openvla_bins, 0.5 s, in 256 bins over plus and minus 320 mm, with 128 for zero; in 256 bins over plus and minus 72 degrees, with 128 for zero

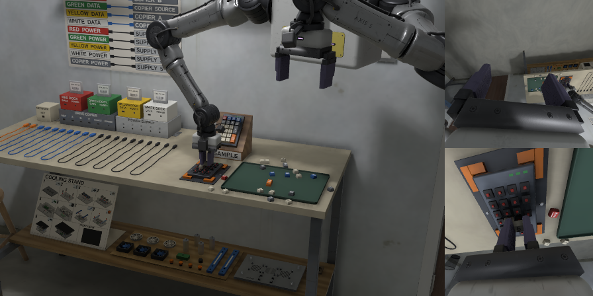R -57 47 1987, -1 94 35, 94 13 -32, 18. L 172 -149 1146, -1 94 35, -79 -22 58, 94. Base. Camera 800, 1 -94 -35

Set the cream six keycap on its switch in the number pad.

128 130 128 128 128 128 37 128 128 128 128 128 128 255 128 128 128
